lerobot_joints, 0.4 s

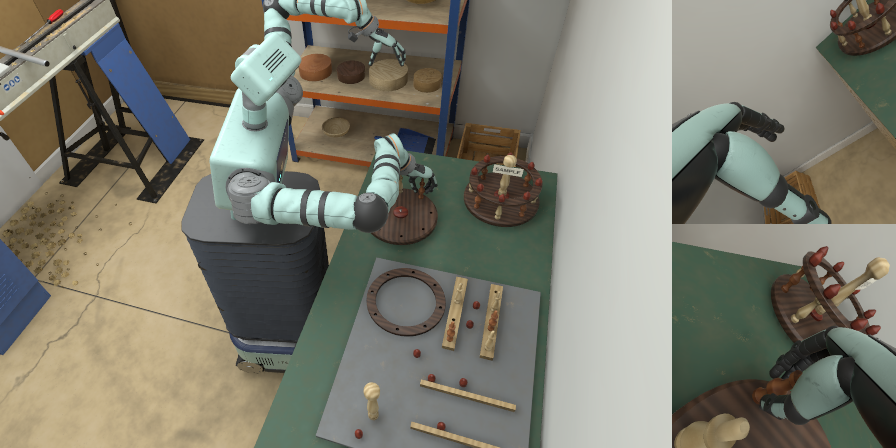R joints 100 38 -83 105 82 -91 116, 517 13 935, 0 0 -100, 99 12 0, 17, tips 13 25 105, 20 54 105, 6 55 105. L joints 62 127 -30 123 131 -74 52, 401 370 1147, 0 0 -100, -100 0 0, 81, tips 13 10 103, 18 -89 104, 3 -90 105. Torso joints 206. Base. Camera 452 -1070 2014, -12 65 -75, 99 10 -8
{"right_j1.pos": 99.9, "right_j2.pos": 37.8, "right_j3.pos": -83.0, "right_j4.pos": 105.4, "right_j5.pos": 82.0, "right_j6.pos": -91.0, "right_j7.pos": 116.1, "right_grip.pos": 21, "right_thumb_x.pos": 12.9, "right_thumb_y.pos": 24.9, "right_thumb_z.pos": 104.5, "right_index_x.pos": 19.9, "right_index_y.pos": 53.9, "right_index_z.pos": 104.6, "right_middle_x.pos": 5.7, "right_middle_y.pos": 55.0, "right_middle_z.pos": 105.0, "left_j1.pos": 61.8, "left_j2.pos": 126.7, "left_j3.pos": -29.7, "left_j4.pos": 123.0, "left_j5.pos": 131.2, "left_j6.pos": -74.1, "left_j7.pos": 52.1, "left_grip.pos": 100, "left_thumb_x.pos": 12.7, "left_thumb_y.pos": 10.3, "left_thumb_z.pos": 103.3, "left_index_x.pos": 17.8, "left_index_y.pos": -89.1, "left_index_z.pos": 104.2, "left_middle_x.pos": 3.4, "left_middle_y.pos": -89.6, "left_middle_z.pos": 105.2, "t1.pos": 206.4, "forward.pos": 0.0, "left.pos": 0.0, "turn_left.pos": 0.0}

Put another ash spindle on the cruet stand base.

{"right_j1.pos": 100.0, "right_j2.pos": 37.8, "right_j3.pos": -83.0, "right_j4.pos": 105.4, "right_j5.pos": 82.0, "right_j6.pos": -91.0, "right_j7.pos": 116.1, "right_grip.pos": 32, "right_thumb_x.pos": 13.0, "right_thumb_y.pos": 20.1, "right_thumb_z.pos": 104.5, "right_index_x.pos": 19.9, "right_index_y.pos": 58.4, "right_index_z.pos": 105.6, "right_middle_x.pos": 5.7, "right_middle_y.pos": 57.9, "right_middle_z.pos": 105.0, "left_j1.pos": 61.8, "left_j2.pos": 126.7, "left_j3.pos": -29.7, "left_j4.pos": 123.0, "left_j5.pos": 131.2, "left_j6.pos": -74.1, "left_j7.pos": 52.1, "left_grip.pos": 100, "left_thumb_x.pos": 12.7, "left_thumb_y.pos": 10.3, "left_thumb_z.pos": 103.3, "left_index_x.pos": 17.8, "left_index_y.pos": -89.1, "left_index_z.pos": 104.2, "left_middle_x.pos": 3.4, "left_middle_y.pos": -89.6, "left_middle_z.pos": 105.2, "t1.pos": 206.4, "forward.pos": 0.0, "left.pos": 0.0, "turn_left.pos": 0.0}
